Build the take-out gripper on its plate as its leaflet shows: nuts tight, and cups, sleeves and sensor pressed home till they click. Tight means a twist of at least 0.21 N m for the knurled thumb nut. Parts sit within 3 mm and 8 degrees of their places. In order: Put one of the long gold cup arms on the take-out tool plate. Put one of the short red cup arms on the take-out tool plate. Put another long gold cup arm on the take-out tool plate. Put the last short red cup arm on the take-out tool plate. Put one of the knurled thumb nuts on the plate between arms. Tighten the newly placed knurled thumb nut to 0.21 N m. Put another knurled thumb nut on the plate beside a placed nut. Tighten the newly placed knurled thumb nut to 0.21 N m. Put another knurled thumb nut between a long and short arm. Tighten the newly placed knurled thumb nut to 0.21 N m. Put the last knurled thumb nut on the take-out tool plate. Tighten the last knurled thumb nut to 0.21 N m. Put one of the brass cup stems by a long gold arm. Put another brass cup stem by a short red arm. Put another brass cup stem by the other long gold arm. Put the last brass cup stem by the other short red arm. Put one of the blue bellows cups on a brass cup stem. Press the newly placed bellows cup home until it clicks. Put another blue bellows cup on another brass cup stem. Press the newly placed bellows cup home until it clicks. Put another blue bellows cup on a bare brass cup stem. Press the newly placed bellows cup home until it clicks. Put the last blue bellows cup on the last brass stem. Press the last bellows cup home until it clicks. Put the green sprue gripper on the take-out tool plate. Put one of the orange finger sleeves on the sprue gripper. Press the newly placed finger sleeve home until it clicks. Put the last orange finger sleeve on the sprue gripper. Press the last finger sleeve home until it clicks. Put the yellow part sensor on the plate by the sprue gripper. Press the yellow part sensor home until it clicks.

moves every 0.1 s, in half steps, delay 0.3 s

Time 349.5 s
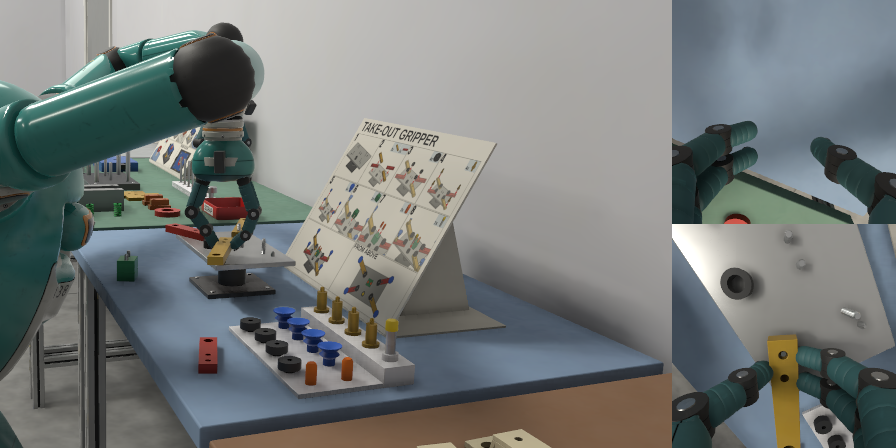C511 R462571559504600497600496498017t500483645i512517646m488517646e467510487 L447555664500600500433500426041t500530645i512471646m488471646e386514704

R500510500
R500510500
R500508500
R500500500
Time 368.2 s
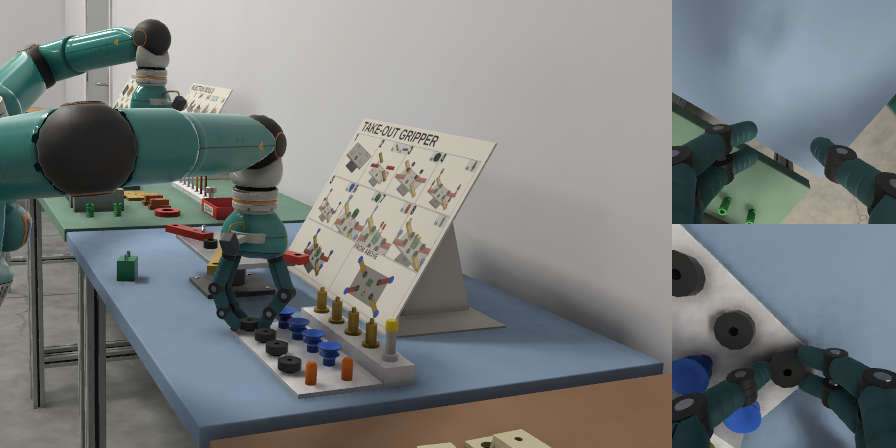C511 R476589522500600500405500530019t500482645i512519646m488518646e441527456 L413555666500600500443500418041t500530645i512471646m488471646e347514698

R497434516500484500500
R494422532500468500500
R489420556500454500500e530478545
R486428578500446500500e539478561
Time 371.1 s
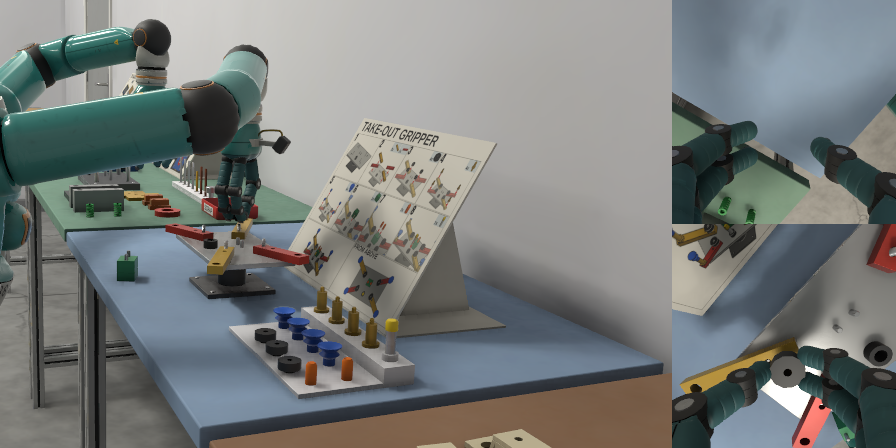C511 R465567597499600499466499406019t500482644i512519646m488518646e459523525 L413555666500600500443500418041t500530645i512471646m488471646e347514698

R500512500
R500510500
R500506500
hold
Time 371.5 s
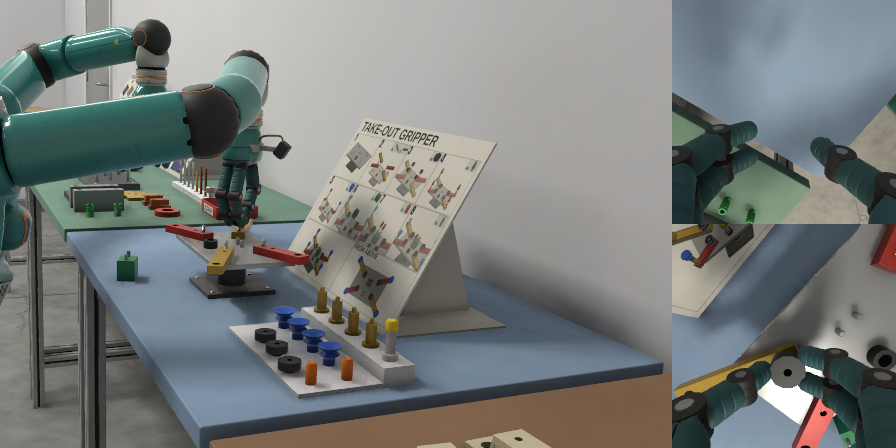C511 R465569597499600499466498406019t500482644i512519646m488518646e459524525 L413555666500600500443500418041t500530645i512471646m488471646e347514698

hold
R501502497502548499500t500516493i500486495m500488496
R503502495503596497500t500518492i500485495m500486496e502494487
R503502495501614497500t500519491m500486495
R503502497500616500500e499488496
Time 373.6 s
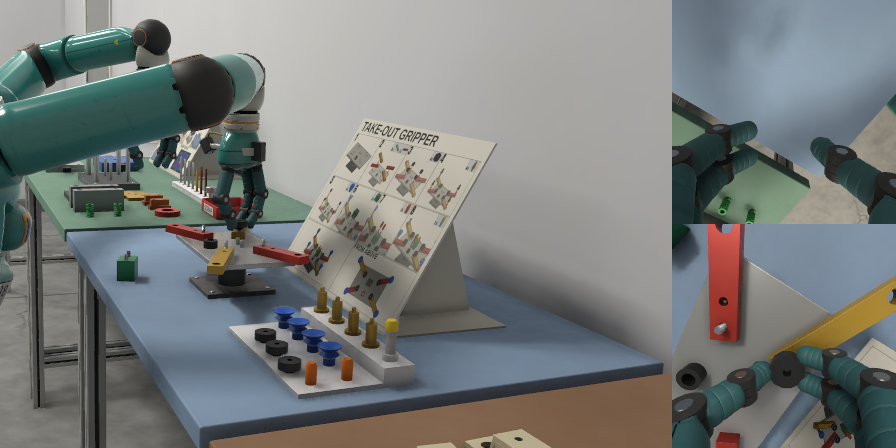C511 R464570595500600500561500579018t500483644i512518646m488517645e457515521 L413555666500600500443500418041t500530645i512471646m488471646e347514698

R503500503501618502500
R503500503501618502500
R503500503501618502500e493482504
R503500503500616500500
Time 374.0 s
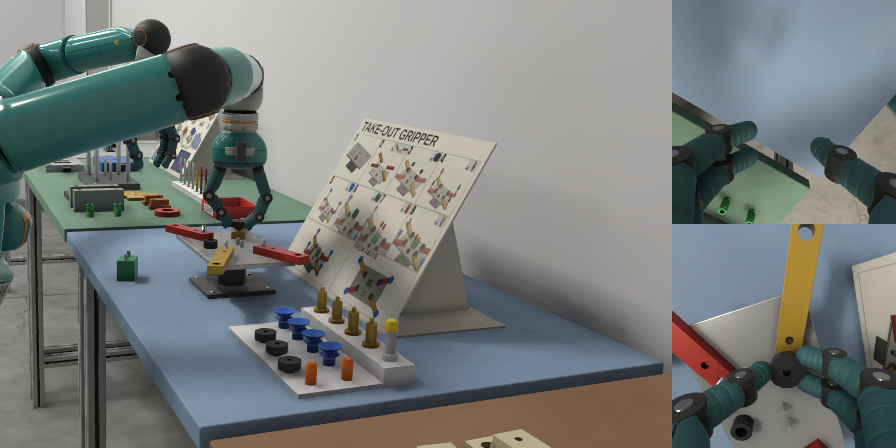C511 R464570596501600500600499506018t500482644i512518646m488517645e456512522 L413555666500600500443500418041t500530645i512471646m488471646e347514698

R504500501500616500500e491478503
R504500501501608502500t500515494i500489496m500490497
R504498501501566502500t500505498i500496499m500497499
R503498501500520500500t500499500i500501500m500501500
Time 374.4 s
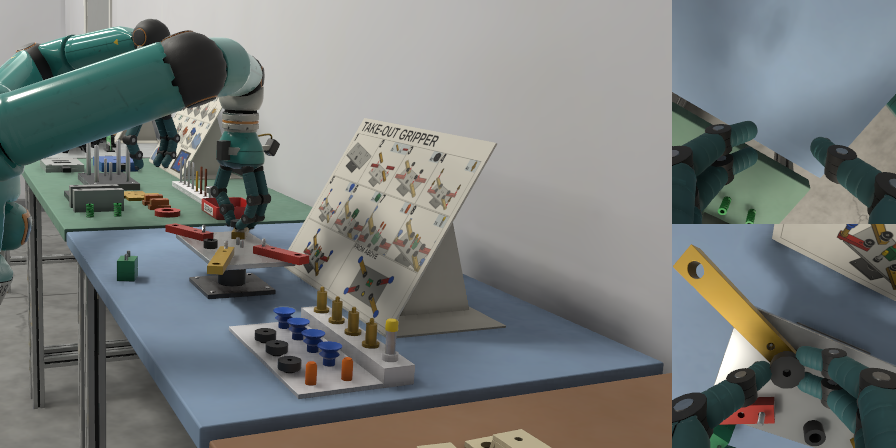C511 R464570596501600500570500428018t500482644i512518646m488517645e455508522 L413555666500600500443500418041t500530645i512471646m488471646e347514698

Rt500498500i500502500m500502500
Rt500498500i500503500m500502500
Rm500502500
hold
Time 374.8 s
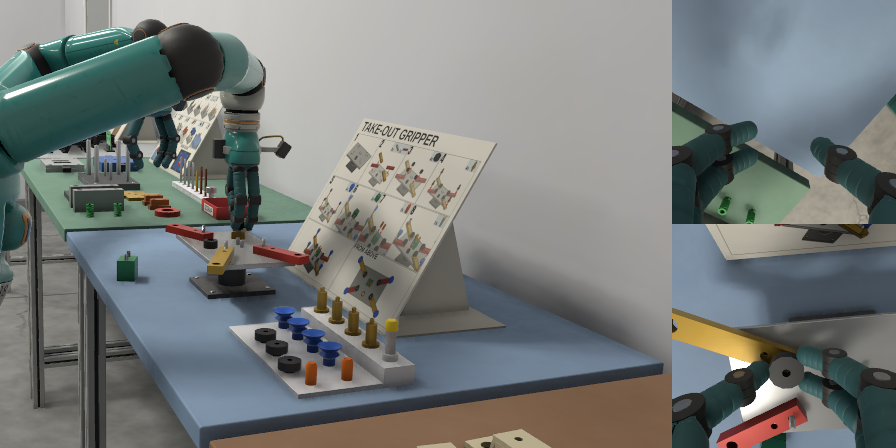C511 R464570596500600500537500407021t500480645i512518646m488519646e454506523 L413555666500600500443500418041t500530645i512471646m488471646e347514698

R499500498500492500500
R499500498500452500500t500499500i500501500
R497500499500410500500t500498500i500502500m500501500e506512498
R497500499500390500500
R497498499500386500500m500502500
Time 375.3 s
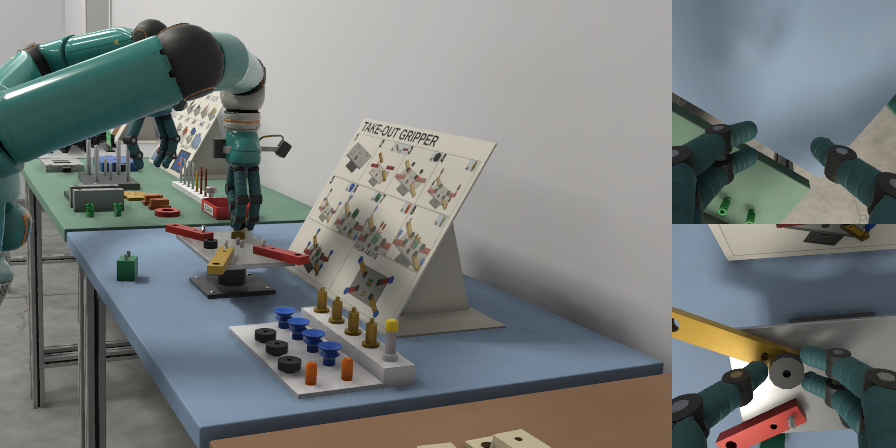C511 R464570596500600500539500408025t500479645i512521646m488521646e454506523 L413555666500600500443500418041t500530645i512471646m488471646e347514698

R499500498500384500500t500499501m500501501e507518496
R499500498499384498500m500501501
R501500497499384498500
R501500497500384500500e506516498
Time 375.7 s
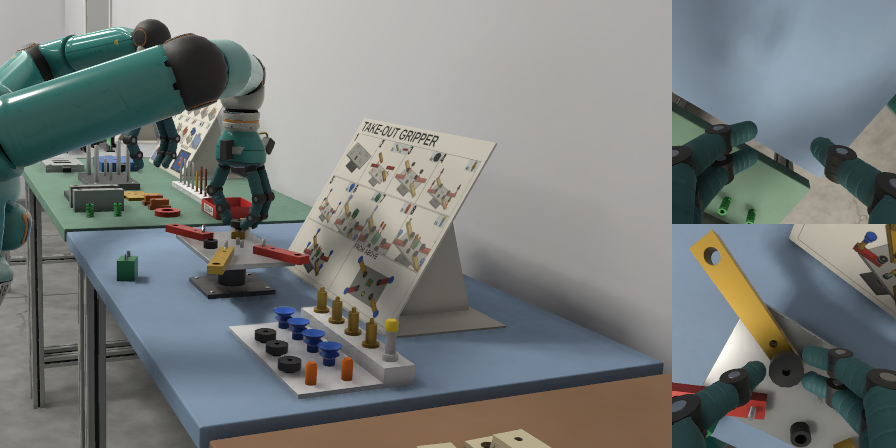C511 R464570596500600500591500458028t500477645i512522646m488522646e455510522 L413555666500600500443500418041t500530645i512471646m488471646e347514698

R501502497500386500500
R500500500502386499500
R500500500502384499500e504512501
R502500499499384498500
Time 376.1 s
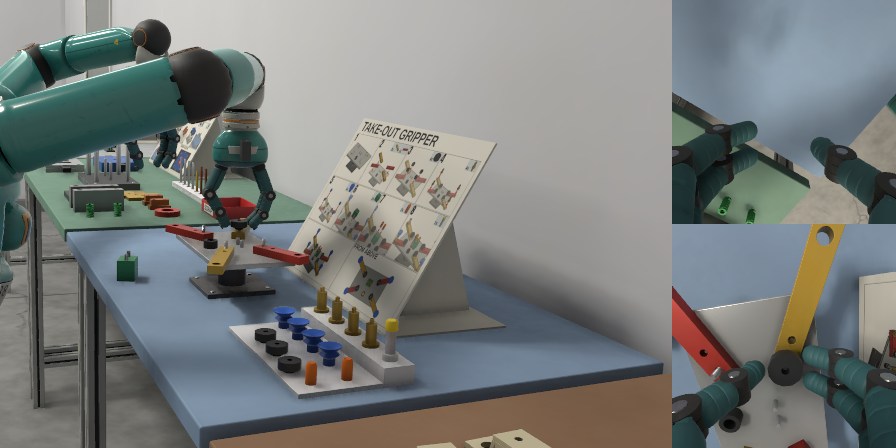C511 R464570595500600500586500550030t500476646i512523646m488523647e457514522 L413555666500600500443500418041t500530645i512471646m488471646e347514698

R502500499499386498500
R502502499500384500500e504516499
R502500499500384500500
R503500501500386500500
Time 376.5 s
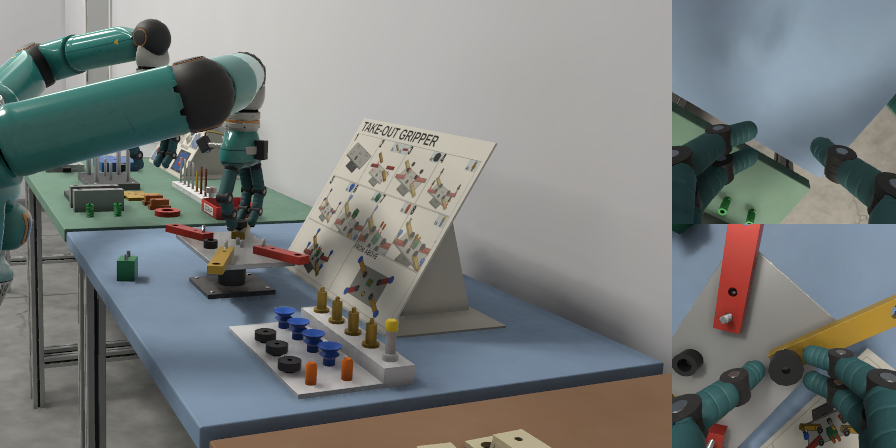C511 R464570595500600500530500596030t500476646i512523646m488523647e458516521 L413555666500600500443500418041t500530645i512471646m488471646e347513698

R501500502499386498500e502510506
R503502501499384498500
R501500502502384499500e501504504
R501500502502386499500
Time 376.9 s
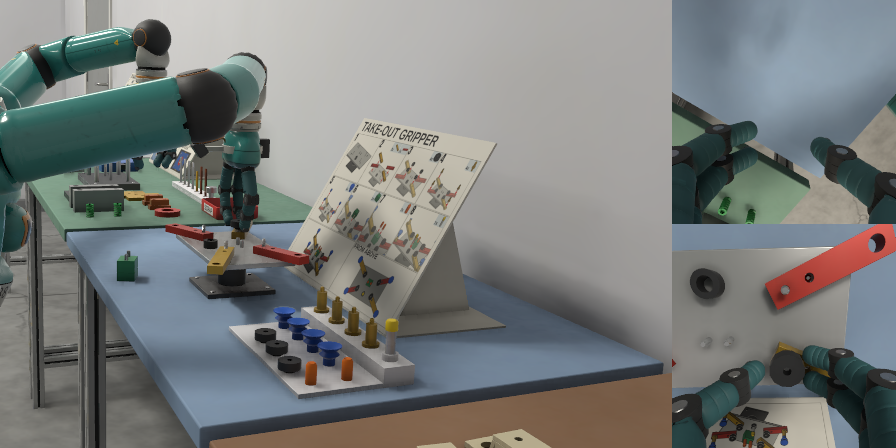C511 R465570595500600500448500585030t500476646i512523646m488523647e459520522 L413555666500600500443500418041t500530645i512471646m488471646e347514698

R500500500500384500500
R500502500499384498500
R499500503501386497500e501506504
R499500503500386500500t500505500i500497501m500495500
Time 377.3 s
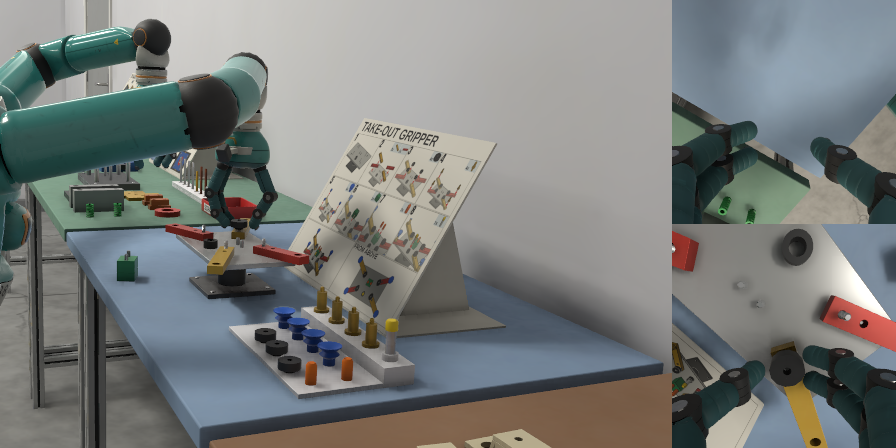C511 R465570596500600501402500517030t500476646i512523646m488523647e459521522 L413555666500600500443500418041t500530645i512471646m488471646e347514698

R499498503500384500500t500506500i500490501m500494500
R498500501502392499500t500506500i500494500e501504504
R500500500502436499500t500506500i500494500m500499500
R502500499500488500500t500505498i500496498m500496498
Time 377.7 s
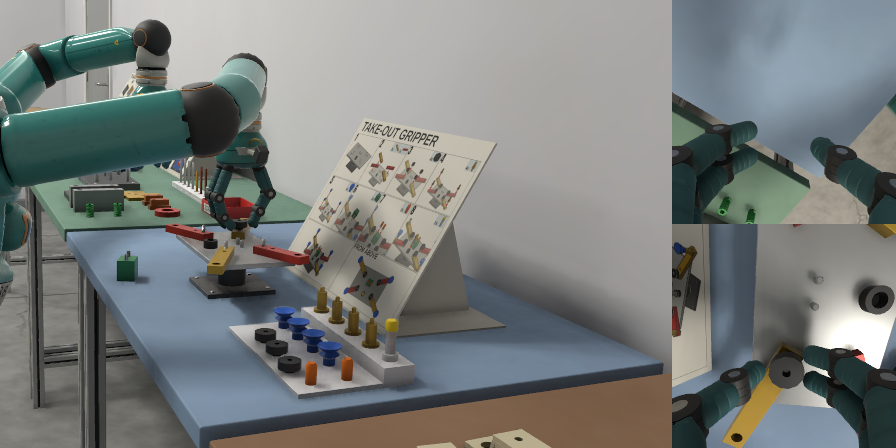C511 R465570596500600500422500437028t500477646i512522646m488522647e459524523 L413555666500600500443500418041t500530645i512471646m488471646e347514698

R502500499500548500500t500513494i500490496m500490496
R501500497500592500500t500520490i500484493m500483493
R501500497500612500500t500521490i500484493m500483493
R501500497498618501500m500483494e497484499
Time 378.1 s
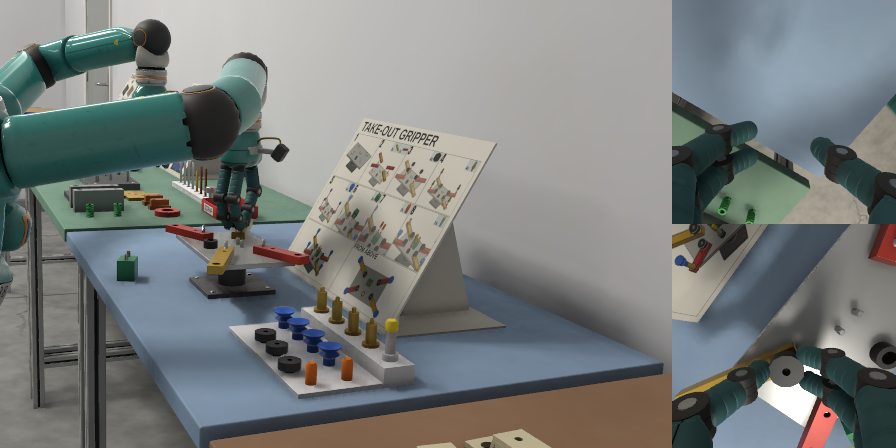C511 R465570596500600500459500409020t500481646i512518647m488519647e459525523 L413555666500600500443500418041t500530645i512471646m488471646e347514698

R501498497498618501500
R501498497500616500500
R501498497501616502500
R499498498501618502500e499488496
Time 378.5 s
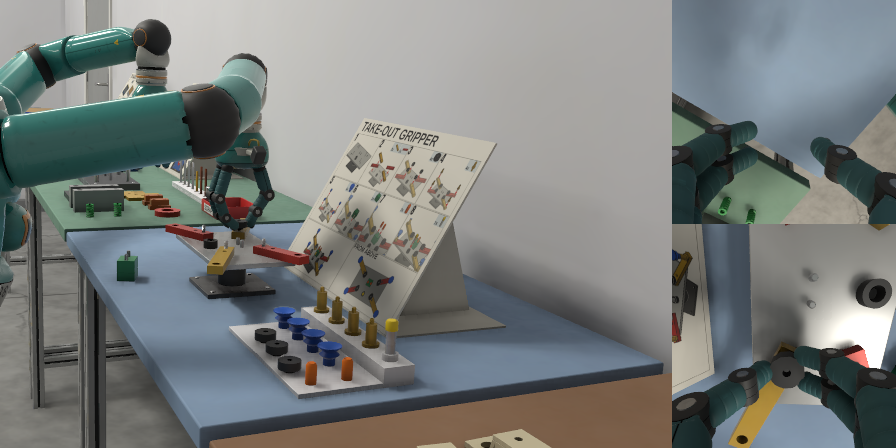C511 R465570596500600500404500471017t500483645i512516646m488517646e459522523 L413555666500600500443500418041t500530645i512471646m488471646e347514698

R499498498498618501500
R499498498498616501500e496484499
R499498498501616502500
R500498500500618500500
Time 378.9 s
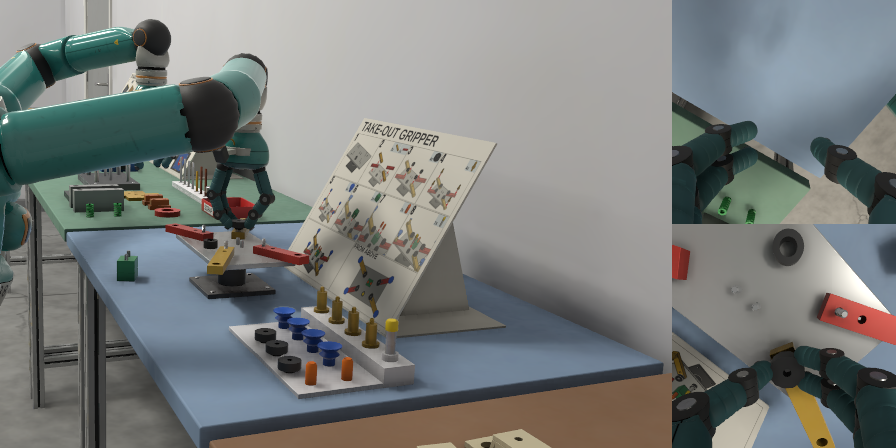C511 R465570596500600500410500545017t500483645i512516646m488517646e459521522 L413555666500600500443500418041t500530645i512471646m488471646e347514698

R500498500500618500500e496482499
R498498501500616500500
R500498500501616502500
R500498500501616502500e495482497
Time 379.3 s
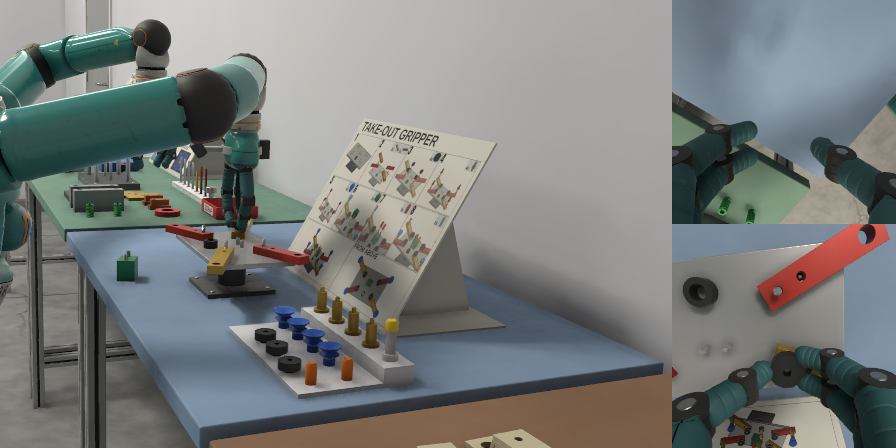C511 R464570595500600500475500597017t500483645i512516646m488517646e458519522 L413555666500600500443500418041t500530645i512471646m488471646e347514698

R501498502500618500500
R501498502498618501500
R501498502501616502500e494482502
R501498502501616502500
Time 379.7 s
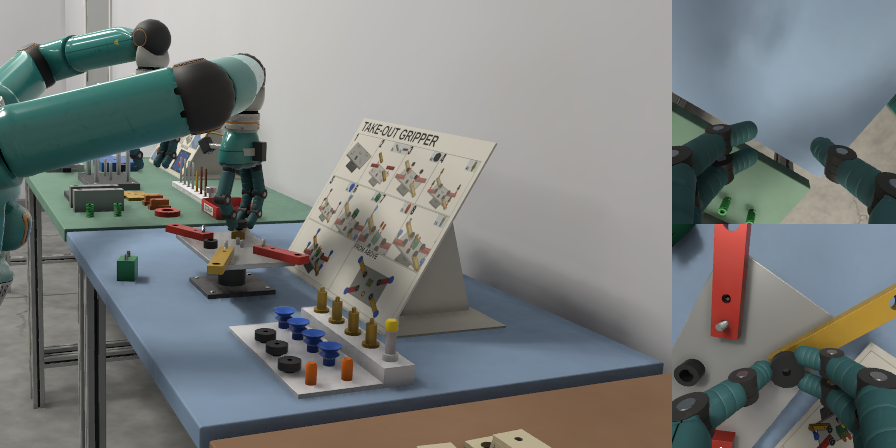C511 R464570595500600500566500575017t500483645i512516646m488517646e457514522 L413555666500600500443500418041t500530645i512471646m488471646e347514698

R501498502500618500500
R501498502500618500500e492480503
R503496501500616500500
R503496501501616502500
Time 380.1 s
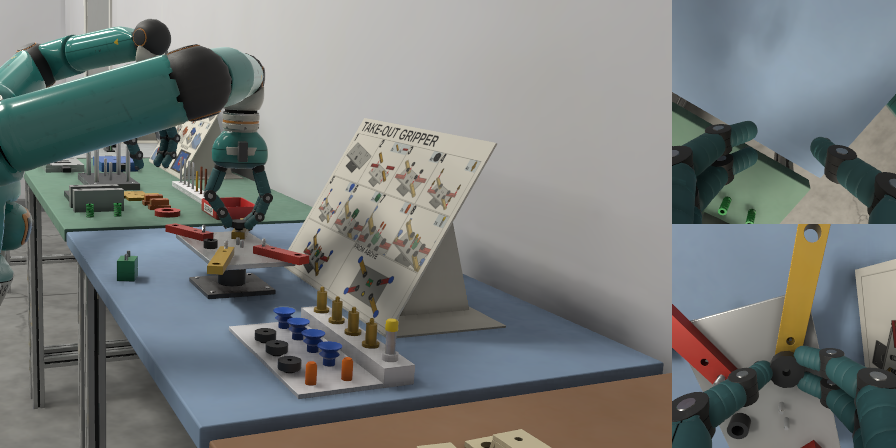C511 R464570596500600500599500511017t500483645i512516646m488517646e456512522 L413555666500600500443500418041t500530645i512471646m488471646e347514698

R503496501501616502500e491478503
R503496501500610500500t500515494i500488496m500488496
R503496501500568500500t500505498i500496499m500496499
R500496500500520500500t500499500i500501500m500501500
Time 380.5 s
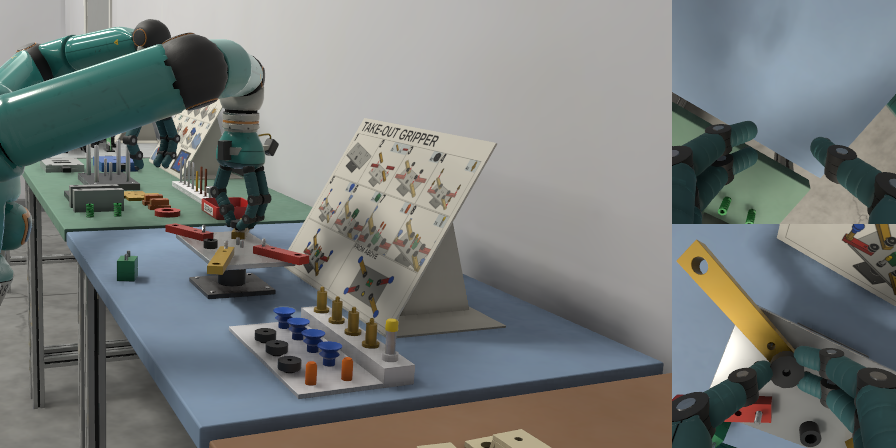C511 R464570596500600500565500424017t500483645i512516646m488517646e454507523 L413555666500600500443500418041t500530645i512471646m488471646e347514698

Rt500498500i500502500m500502500
Rt500497500i500503500m500503500
Rt500497500i500504500m500503500
R500500500m500503499
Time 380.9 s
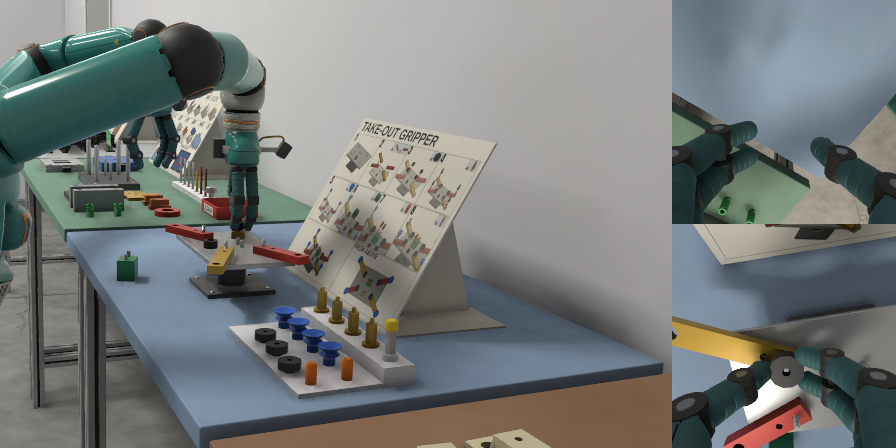C511 R464570596500600500531500405020t500481645i512517647m488519647e454506523 L413555666500600500443500418041t500530645i512471646m488471646e347514698

Rm500501500
R500502500500492500500t500498500i500502500m500501500
R498502501500452500500
R497500499500410500500e506514500
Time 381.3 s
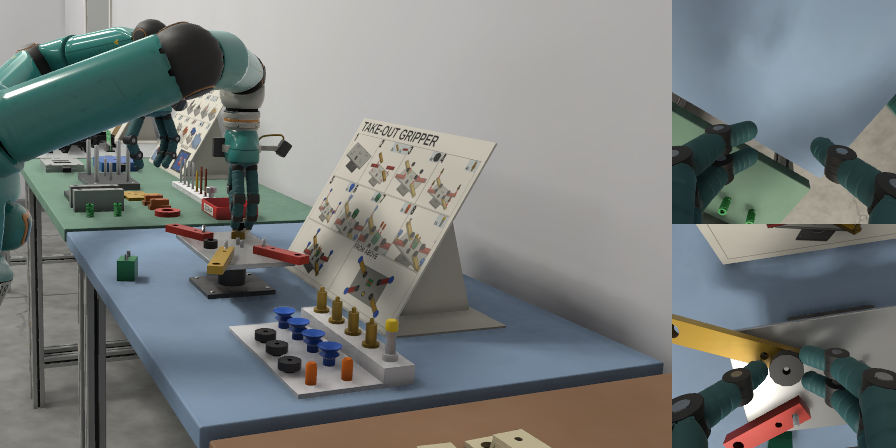C511 R464570596500600500531500405026t500478645i512521647m488522647e454505523 L413555666500600500443500418041t500530645i512471646m488471646e347514698

R499500498500388500500
R499500498500384500500
R499502498499384498500e506514498
R499500498501382497500
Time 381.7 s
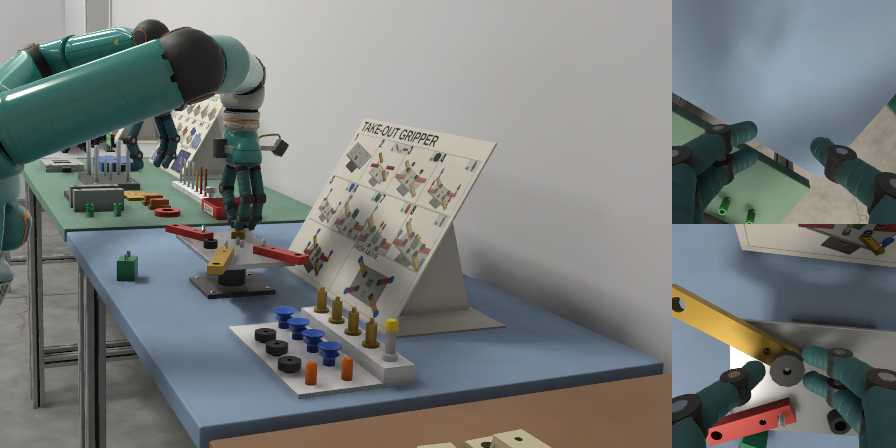C511 R464570596500600500561500421029t500476646i512522647m488522647e454507523 L413555666500600500443500418041t500530645i512471646m488471646e347514698

R499500498500384500500
R501500497500384500500e506516498
R502500499500384500500
R501500497500384500500
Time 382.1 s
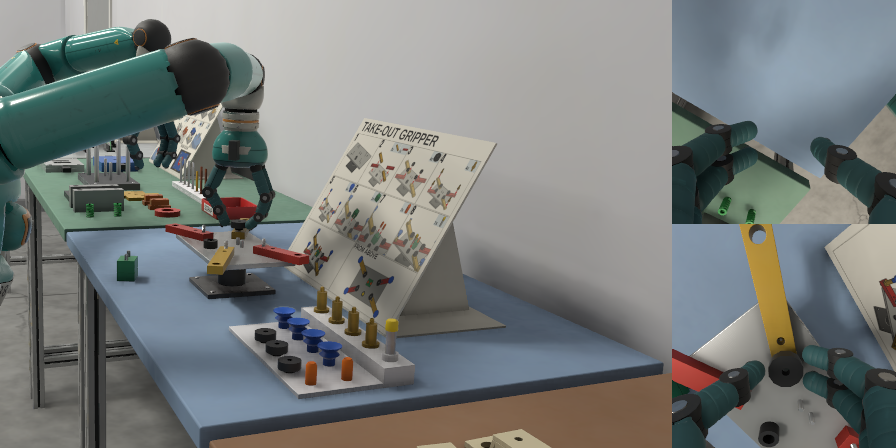C511 R464570596500600500600500495029t500476646i512523647m488522647e456511522 L413555666500600500443500418041t500530645i512471646m488471646e347514698

R500500500500384500500e504514501
R502500499502382499500
R502500499502382499500
R502504499499384498500e503514503
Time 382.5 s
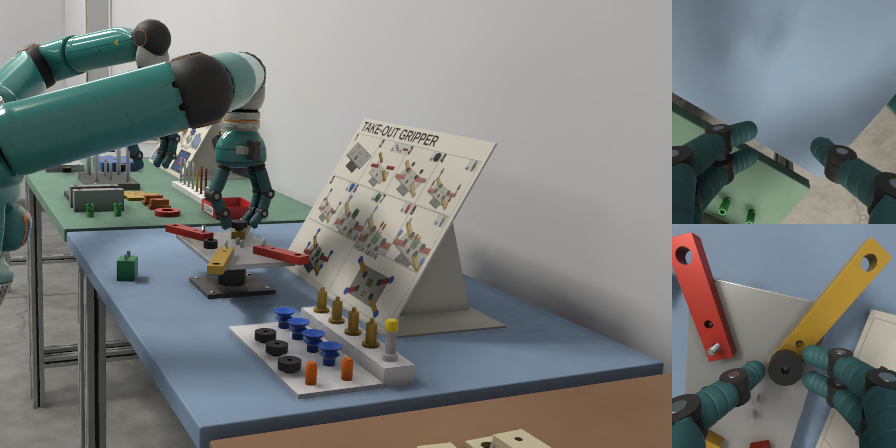C511 R464570596500600500570500572029t500476646i512523647m488522647e457515522 L413555666500600500443500418041t500530645i512471646m488471646e347514698

R503500501499384498500
R502498499500384500500
R502498499502382499500e503510503
R503502501502384499500
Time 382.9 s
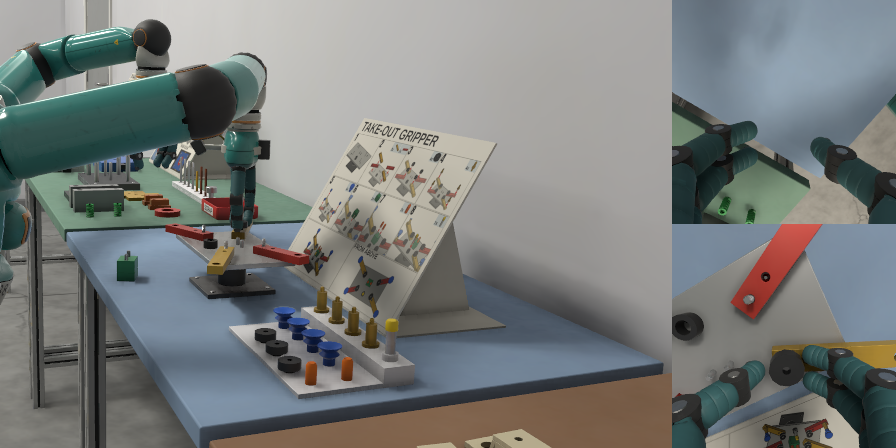C511 R465570595500600500491500600029t500476646i512523647m488522647e458518522 L413556666500600500443500418041t500530645i512471646m488471646e347514698

R501500502499384498500
R499500503499384498500e501508504
R499500503500382500500
R501500502500382500500
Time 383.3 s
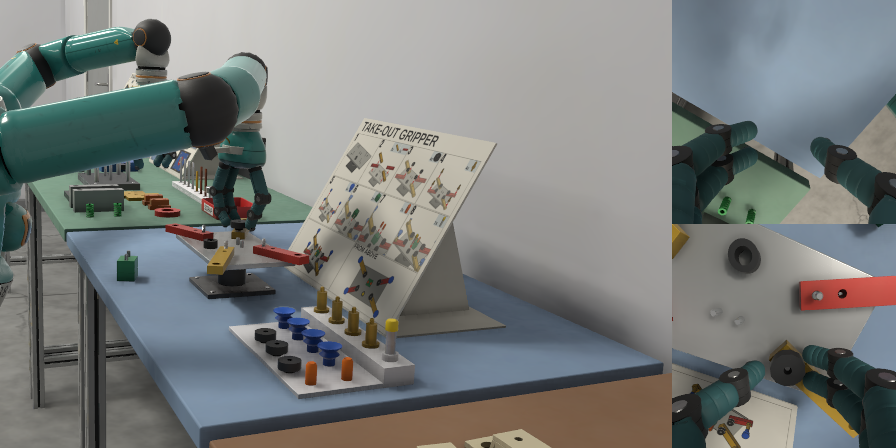C511 R465570596500600500419500558029t500476646i512523647m488522647e459521522 L413555666500600500443500418041t500530645i512471646m488471646e347514698

R501502502502384499500e501506504
R499500503502384499500t500504500i500495500m500496500
R498498501501384497500t500505500m500495500
R498502501499392498500t500505500i500495500m500495500
